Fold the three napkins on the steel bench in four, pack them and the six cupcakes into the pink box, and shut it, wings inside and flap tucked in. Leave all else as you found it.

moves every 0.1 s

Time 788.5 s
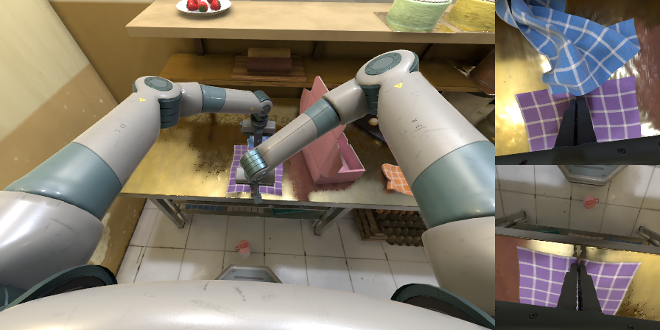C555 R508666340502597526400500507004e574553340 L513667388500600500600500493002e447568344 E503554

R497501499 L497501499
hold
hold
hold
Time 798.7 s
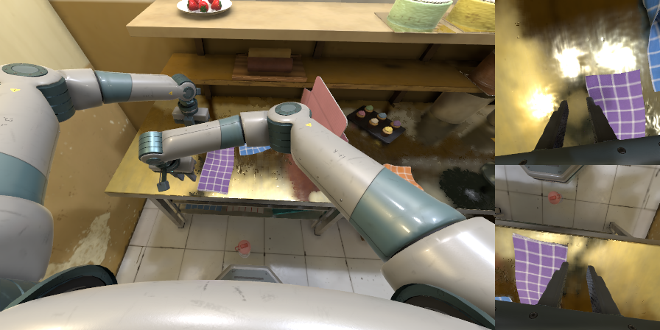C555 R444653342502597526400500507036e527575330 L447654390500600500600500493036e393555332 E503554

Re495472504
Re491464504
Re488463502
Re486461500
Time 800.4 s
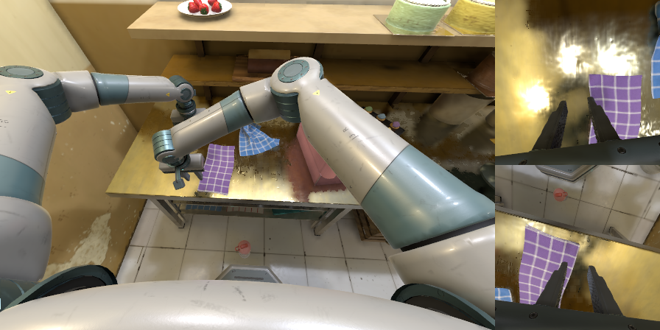C555 R451654344498597524400500490039e530554335 L446655388502600499599498510039e390556331 E503554

R532495505498479499500 L495494490499479497500
R532495506498478499503 L495493490499477497500
R532496506498477499500 L495494489499477497503
R532496507498476500500 L496494488499476497500
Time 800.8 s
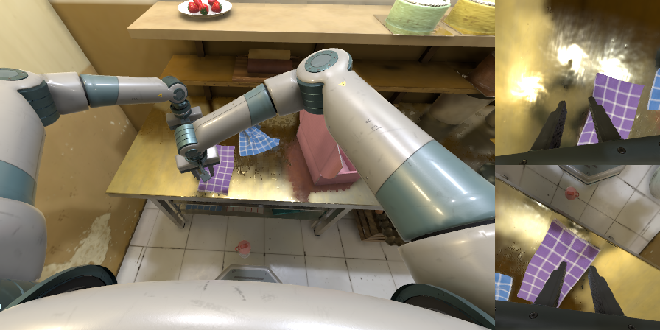C555 R461653346493597521406501465042e543551338 L444653385506600499593495535042e385555328 E503554

R530495507499476500500 L496495488498477497500
R526496507499477500500 L497495488498477497500
R521497507499478500500e525493501 L497496489498478497500
R517498508499479499503e521495501 L498497489498479497500e490501493
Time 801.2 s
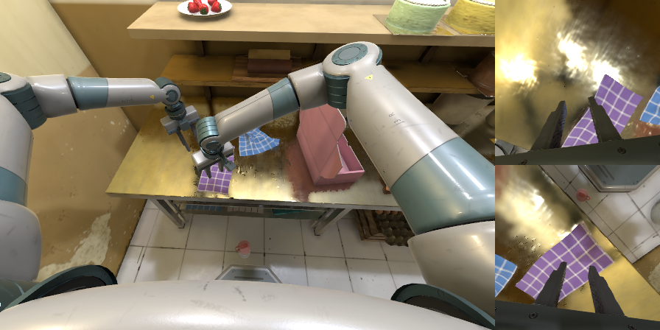C555 R470652349487598517419500441042e555548340 L443651381510600499580492559042e380555324 E503554

R512499508499479500500e517497501 L500499489498479497500e491501494
R509499509500479500500 L503499489498480497500e496499497
R508503511500479501500 L508503487497479497500e497503498
R507505512500479501500 L511505487496479497500
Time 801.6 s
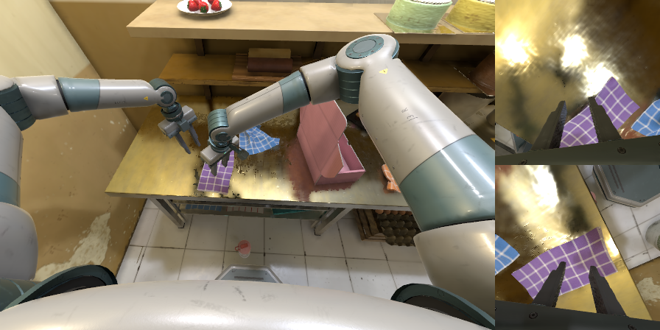C555 R474651352484598513436500423045e561546340 L443651378514599500563491577042e377554322 E503554

R506508514500478501500 L514508487496478497500
R506507515501478501500 L517507487495478497500
R505509516501478501500 L519508487495478497500
R505510515501478501500e506514499 L520509486495479496500
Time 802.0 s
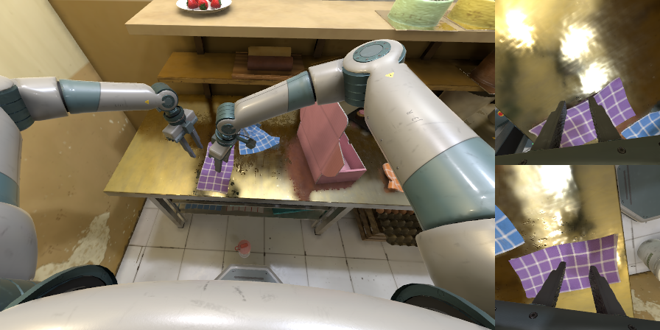C555 R475652357480598508458499409045e565549340 L448652374517598498541494591042e377554322 E503554

R505510514501479501500e504514500 L520509487496480497500
R505510514501481501500e504513499 L519510488496482497500
R504510512501483501500 L518510489496484497500
R503507511501485501500 L516507491497486497500
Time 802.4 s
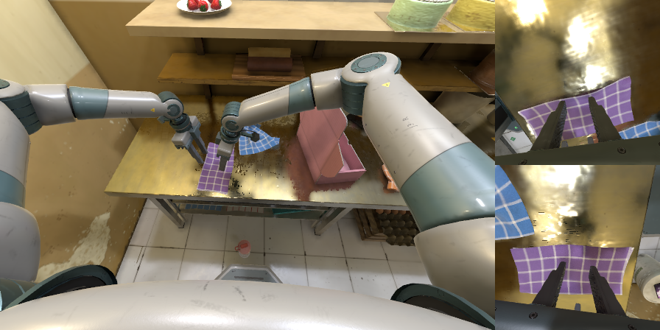C555 R476657362477597504480499402045e566554340 L454657370522598498519498598042e379557323 E503554

R503506508501488501500 L513506492498488498500
R502504506501491501500 L510504493498491499500
hold
R501500501
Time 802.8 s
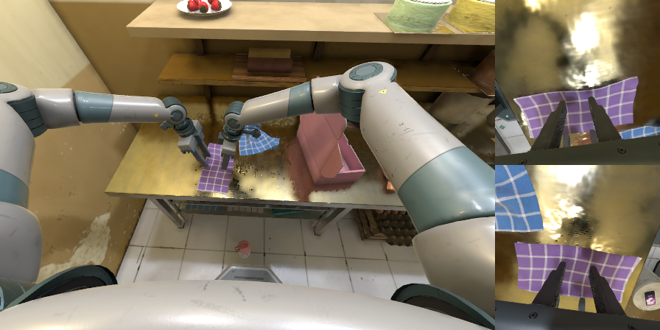C555 R477659365476597502492500400045e567558340 L458659368524597498508500600042e379559323 E503554

hold
L501499499
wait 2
R502502499 L502502499
R502505499 L503506499
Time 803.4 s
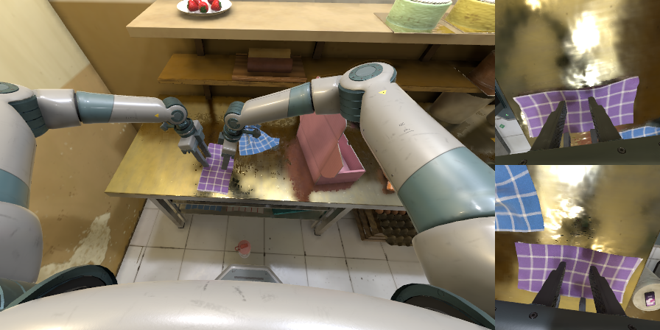C555 R477660365476597502493500400045e567558340 L458660368524597498508500600042e379559323 E503554

R503509499 L504510499
R504512499 L504513500
R504512499 L504513500
R503511499 L503511500
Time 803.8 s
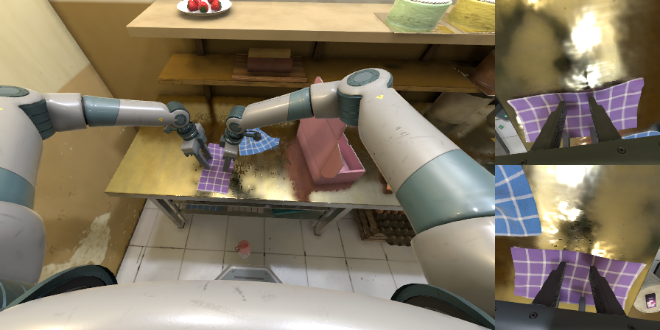C555 R478664365476597502492500400045e567561339 L459664368524597498508501600042e381562324 E503554

R502509499 L503509499
R501507499 L502507499
R501505499 L501505499
R501504499 L501503499
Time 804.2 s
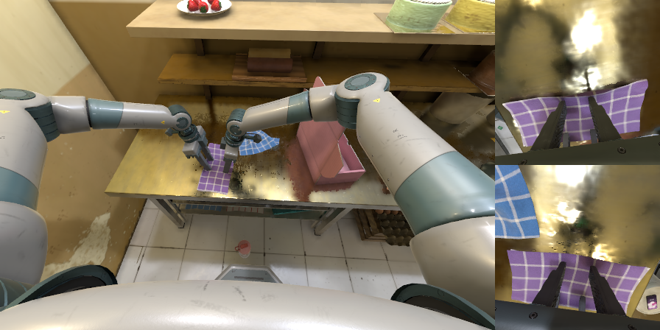C555 R478667366476597502493500400045e567563339 L460667369524597498508500600042e382564325 E503554

hold
R501501499500500500497
hold
hold
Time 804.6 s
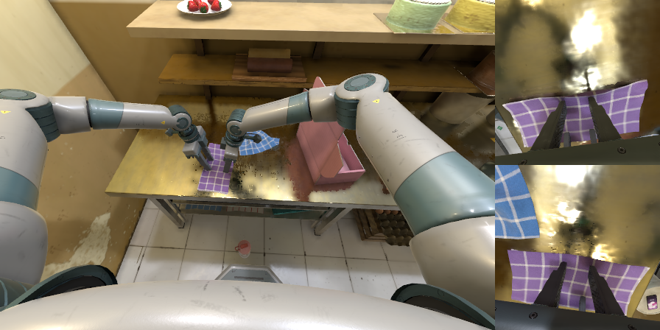C555 R478667366476597502493500400042e566563339 L460667369524597498508500600042e382564325 E503554

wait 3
R501501498500500500495 L500501498500500500494
R501501497500500500490 L500501497500500500490
hold
R501501496500500500493 L500501497500500500492
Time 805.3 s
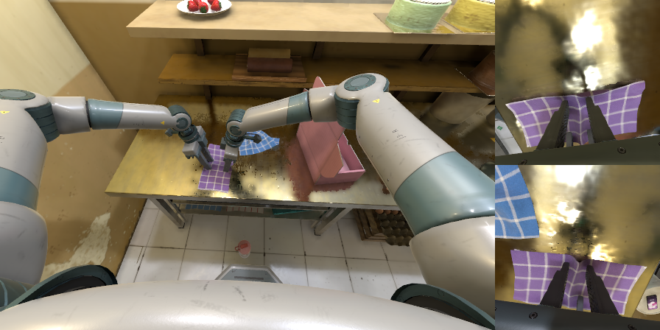C555 R478667366476597502493500400032e566563339 L459667369524597498508500600033e382564325 E503554

L500501496
R501501496500500500495 L500501497500500500495
L500501496
R502501497500500500494 L500501497500500500494
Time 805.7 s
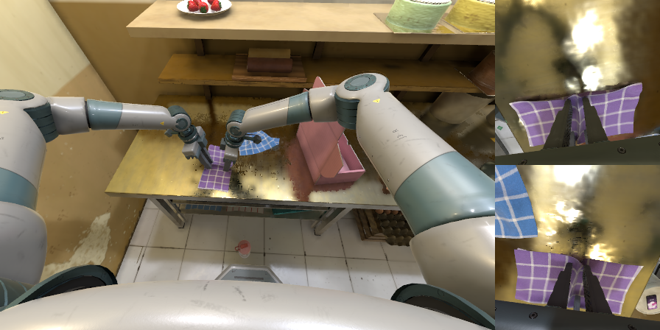C555 R478667365476597502493500400021e567563339 L459667368524597498508500600021e381564324 E503554

R502501497 L501501496
R502501496500500500494 L501501497500500500495
L500501496
R501501496499500500497 L500501497500500500496
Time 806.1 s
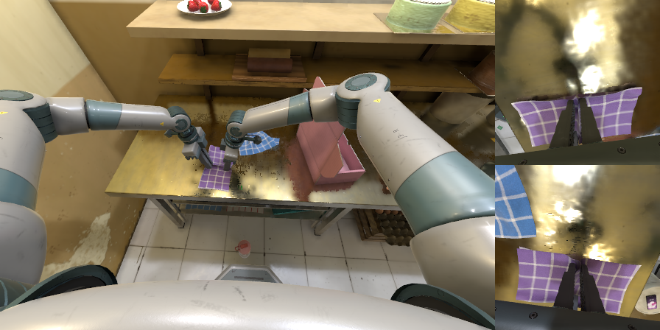C555 R478667364476597502493500400010e567563339 L460667367524597498507500600010e381564324 E503554

L500501496
R501501496e498500500
L500501496
R501501496
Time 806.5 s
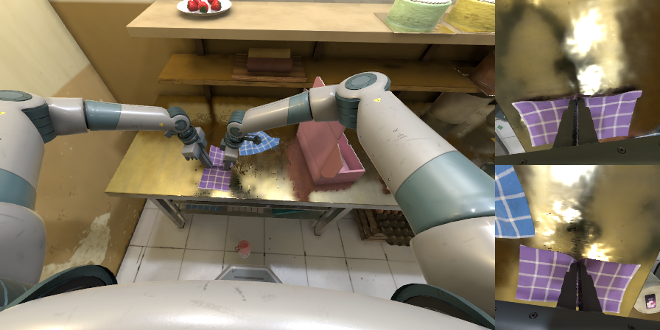C555 R478667364475597501493500400005e567562339 L460667367524597498507500600004e380564324 E503554

R501501496 L500501496
hold
hold
hold
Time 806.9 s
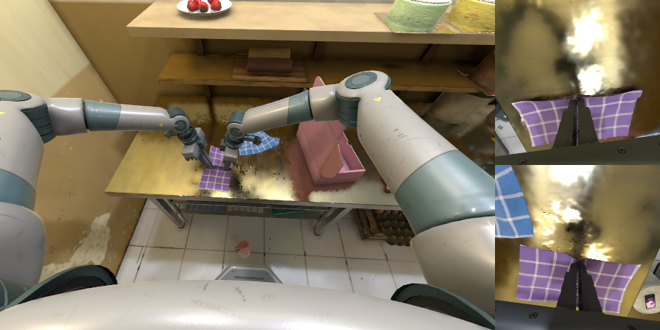C555 R478667363476597501493500400005e567562339 L460667366524597498508500600004e380564324 E503554

R501496497 L499496497
R501491496 L499490496
R500483495500500500495 L499483496500499501495
R500477495 L500477496
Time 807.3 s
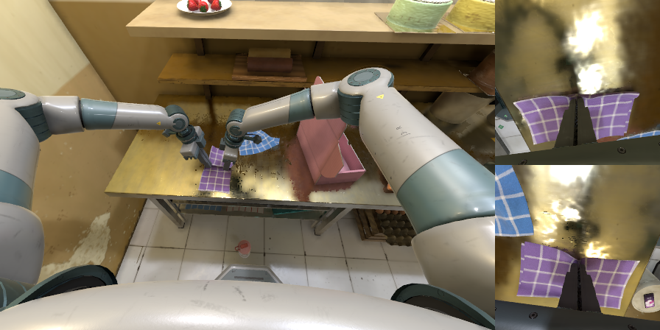C555 R478663362476597501493499400003e567561339 L459663365524597498507500600002e379562323 E503554

R500473494 L500474494
R500473494 L499473494
R499473494e501483501 L499473493
R498474494e499482501 L498474493
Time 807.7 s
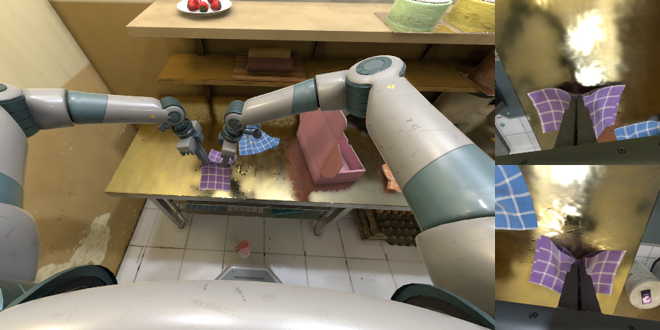C555 R477655361476597501493500400003e569555340 L459655364524597499507500600002e377558322 E503554

R497475492 L498474492
R497475490 L497475490
R495474487 L495475488e492485494
R495474485 L494474485
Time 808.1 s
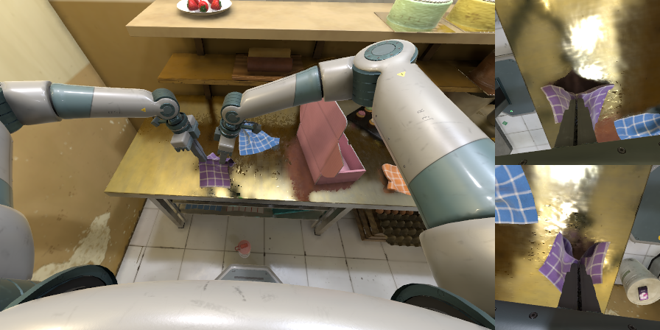C555 R476646358476597501492500400003e569548340 L457646361524597499507500600002e374553319 E503554

R493475483 L493474483
R492476482 L492475481
R491477480 L491477480
R491479479 L491480480
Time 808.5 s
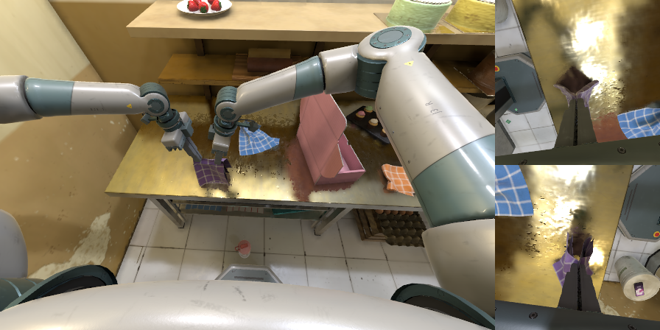C555 R473639352476597502493500400003e568542340 L454639355524597499507500600002e369549315 E503554

R491483479 L491484479
R491487478 L492487479
R492490477e490490499 L492490477
R492493474 L492493474e486497485
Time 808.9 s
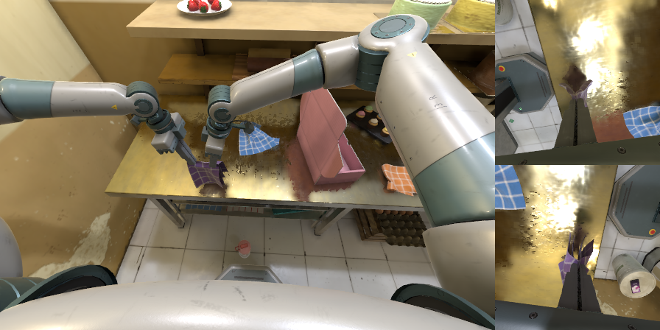C555 R470634345476597502493500400003e566538339 L451634348524597499507500600002e364547310 E503554

R492495471 L492495471e487498485
R492496470 L491496469e487498484
R492497469 L492497469
R493498472 L492498472
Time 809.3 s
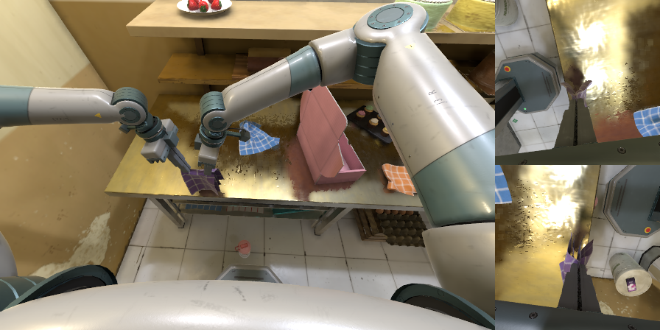C555 R467633335476597501493500400003e562535339 L448633338524597499507500600002e359545304 E503554

R494497477 L495498478
R496498484 L496498484
R499500492 L499500492
R500502499 L500502499
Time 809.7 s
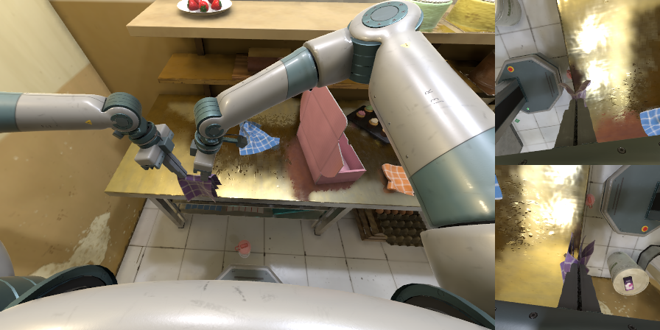C555 R465633330476597501493500400003e560534339 L447633333524597499507500600002e356546300 E503554

R501505505 L501505505
R501508510 L501507509
R502510512 L501509512
R502510513 L501510513
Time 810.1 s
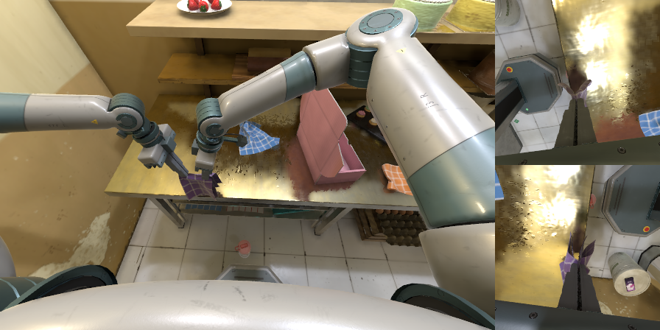C555 R465636334476597501493499400003e560536339 L447636336524597498507500600002e357547302 E503554

R502510513 L502511514500500500500
R502511513500500500500 L502511514499500500500
R502512513498500500500 L502511513498500500500
R502512514497500500500 L502511514497500500500
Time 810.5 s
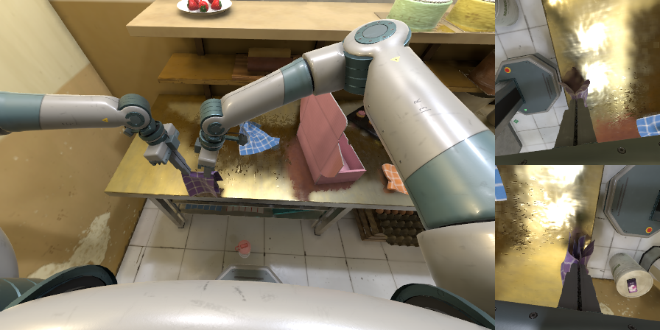C555 R466640338476597500493498400003e560540340 L447640341524597496507502600002e359549305 E503554

R502512515496500500500 L502512515497500500500e512504514
R502513515496500500500 L502513515496500500500e514503516
R502514515495500501500 L502514515495500500500e516505517
R502514515494500501500 L502514515494500501500
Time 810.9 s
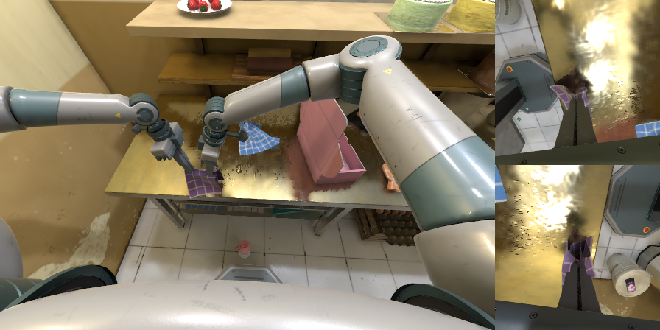C555 R466645344476597494493492401003e561546340 L447645347524597491507507599002e363550309 E503554

R502514516494500501500 L502514516494500501500
R502515516494500500500 L502515516494500501500
R503516517494500500500 L502516517494500500500
R502517517494500500500 L502517517494500500500
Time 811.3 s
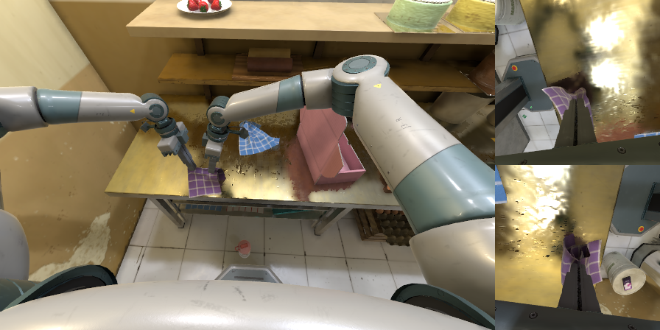C555 R466650350476596487493485401003e561554340 L448650353524596483507515599002e369554315 E503554

R502518519493500500500 L502518519493500500500
R502520520493500500500 L503519520493500501500
R502520521492500501500e484529496 L503520521492500501500
R503520521492501501500e482529495 L502520520492500501500
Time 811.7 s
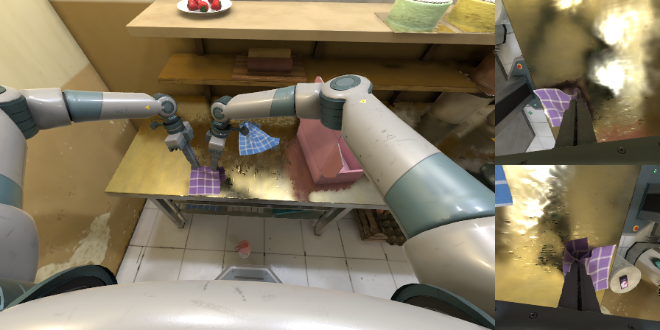C555 R466657357475594478493475403003e557564339 L448657360523594475507524597002e376558321 E503554

R503519519492501501500e477527495 L502519519492499501500
R502517516493500500500 L502517516493499500500
R502514513495500500500 L502513513495500500500
R501510509496500500500 L501510509496500500500
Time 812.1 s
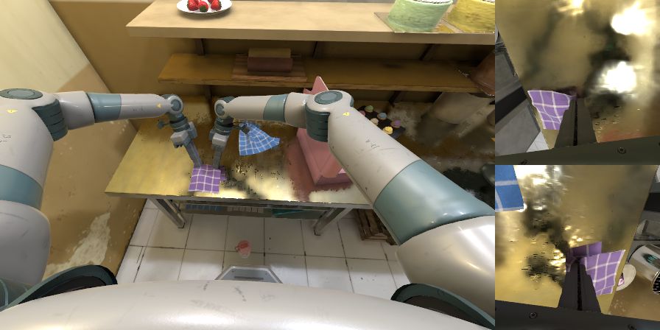C555 R467663362475592470493467406003e551572337 L448663365524591467507533594002e385564326 E503554

R502506505 L501505506
L501502502
hold
hold
hold
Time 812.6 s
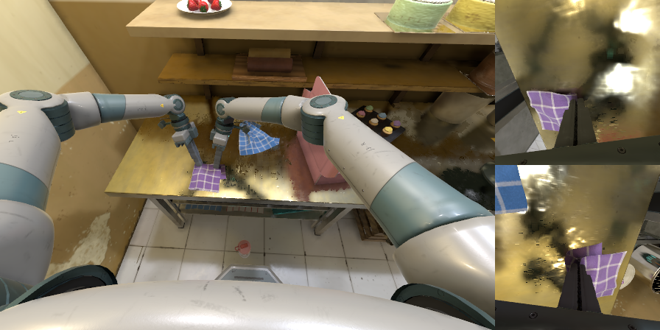C555 R467664364475592468493466406003e548574336 L449664367523591465507534594002e387566327 E503554

hold
hold
hold
L500499500
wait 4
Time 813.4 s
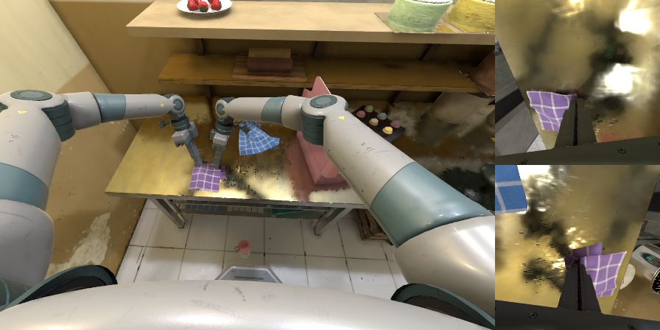C555 R467664364475592468493466406003e548574336 L448664367523591465507534594002e387566327 E503554

R501494496501500500500 L501494496501500501500
R501490492503500500500 L501489493503500500500
R501484489506500500500 L500483489506500500500
R500480486507500500500 L500480485507500500500
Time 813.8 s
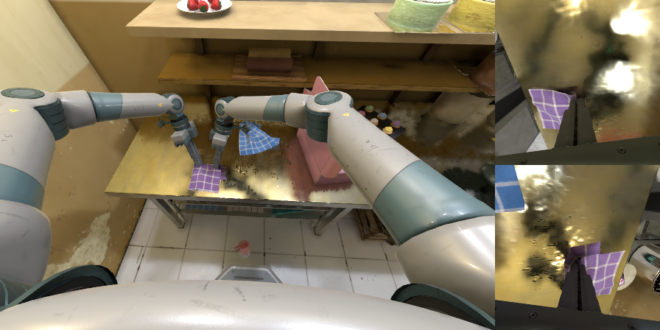C555 R467662362475592471493469405003e552571337 L448662365523592468507531595002e384564326 E503554

R500477484508500500500 L500477483508500500500
R500475482508500500500 L501476482508500500500
R501475481508500500500e513470505 L500475482508501499500
R501475480507500500500 L501476481507501499500
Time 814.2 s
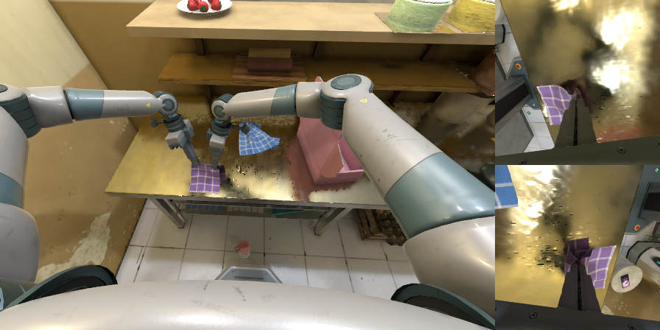C555 R467654357475595481493478403003e558562339 L448654360523595478507522597002e376557321 E503554

R501475478507500500500 L500475478507500499500
R500475476507500500500 L500475476507500500500
R500474472507499500500 L500474472507500500500e480483482
R500473469507499499500 L500473469507500500500e479483481
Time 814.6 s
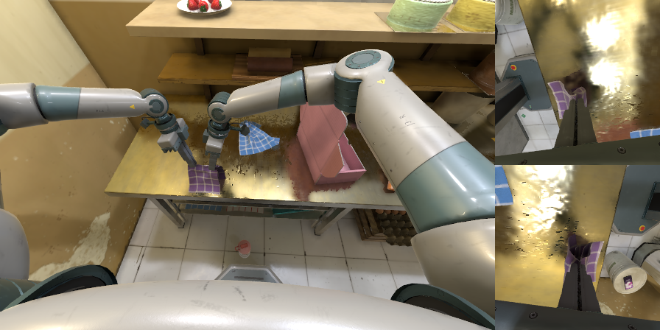C555 R467646349475596489493487401003e562551340 L448646353523596486507513599002e368552314 E503554

R500472467507500499500 L500473467507500500500e481484480
R500473466506500499500 L500473467506500500500
R500475468506500500500 L500475468506500500500
R500478471505500500500 L500477471505500500500
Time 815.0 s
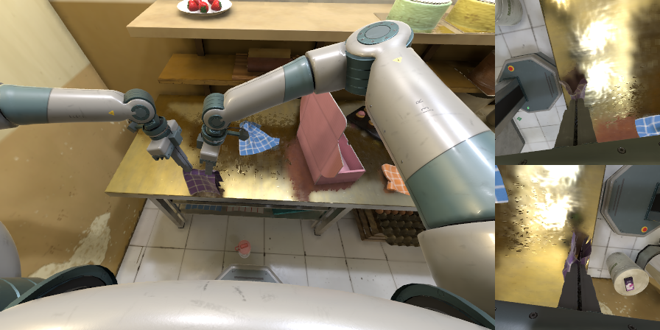C555 R466638339476597497493495400003e561539340 L448638342524597494507505600002e361547307 E503554

R500482476504500500500 L500482476504500500500
R500486481503500500500 L500486482503500500500
R501491488 L500491488
L501495494
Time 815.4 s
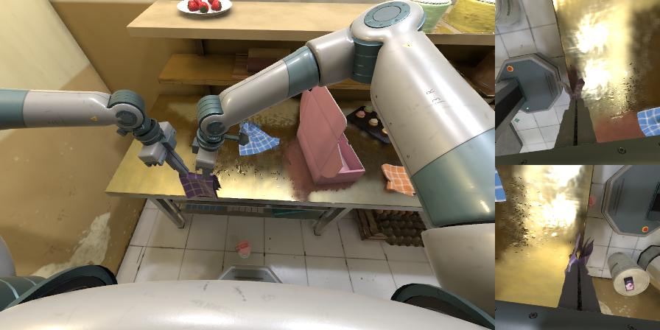C555 R466633332476597501493500400003e560534339 L448633336524597498507500600002e358546302 E503554

hold
hold
hold
hold
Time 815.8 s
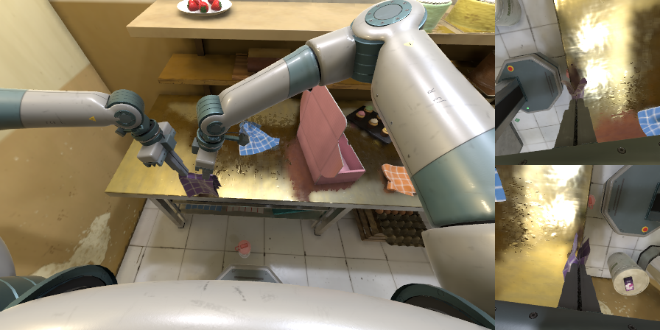C555 R466633332476597501493499400003e560533339 L448632335524597498507500600002e357545302 E503554

hold
hold
hold
hold
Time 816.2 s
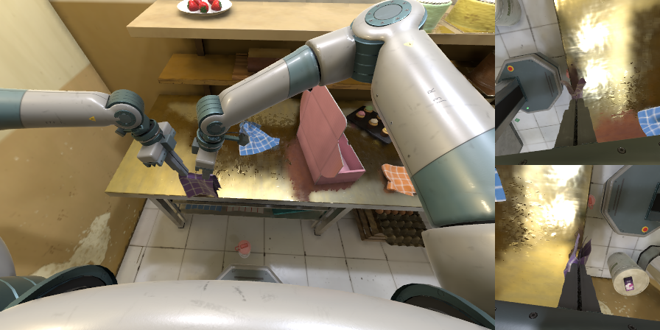C555 R466632332476597501493499400003e561533339 L448632335524597498507500600002e357545302 E503554

hold
hold
hold
hold
